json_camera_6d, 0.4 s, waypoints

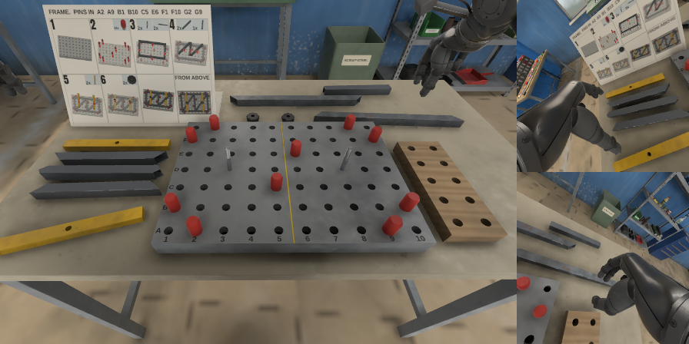R 373 -198 550, 0 67 74, 31 -71 64, 37, tips 15 21 124, 23 73 125, 6 73 125, -10 40 66, -21 39 59. L -388 -98 366, 0 67 74, 29 71 -64, 96, tips 15 12 123, 23 -106 124, 6 -106 125, -10 -41 66, -22 -39 59. Base. Head 0 41. Camera 440, 0 -67 -74
{"right": {"position": [0.373, -0.198, 0.550], "rotation": [-0.951, -0.230, 0.206, 0.308, -0.706, 0.638], "gripper": 0.037, "thumb": [0.015, 0.021, 0.124], "index": [0.023, 0.073, 0.125], "middle": [0.006, 0.073, 0.125], "ring": [-0.010, 0.040, 0.066], "little": [-0.021, 0.039, 0.059]}, "left": {"position": [-0.388, -0.098, 0.366], "rotation": [0.956, -0.218, 0.198, 0.294, 0.709, -0.640], "gripper": 0.096, "thumb": [0.015, 0.012, 0.123], "index": [0.023, -0.106, 0.124], "middle": [0.006, -0.106, 0.125], "ring": [-0.010, -0.041, 0.066], "little": [-0.022, -0.039, 0.059]}, "base": [0.000, 0.000, 0.000], "head": [0.000, 0.709]}

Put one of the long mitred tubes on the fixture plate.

{"right": {"position": [0.375, -0.197, 0.550], "rotation": [-0.954, -0.222, 0.202, 0.300, -0.711, 0.637], "gripper": 0.036, "thumb": [0.015, 0.021, 0.124], "index": [0.023, 0.073, 0.125], "middle": [0.006, 0.073, 0.125], "ring": [-0.010, 0.040, 0.066], "little": [-0.021, 0.040, 0.059]}, "left": {"position": [-0.385, -0.099, 0.365], "rotation": [0.957, -0.220, 0.188, 0.289, 0.712, -0.640], "gripper": 0.096, "thumb": [0.015, 0.012, 0.123], "index": [0.023, -0.106, 0.124], "middle": [0.005, -0.106, 0.125], "ring": [-0.010, -0.041, 0.066], "little": [-0.021, -0.039, 0.060]}, "base": [-0.006, -0.110, 0.160], "head": [0.002, 0.709]}
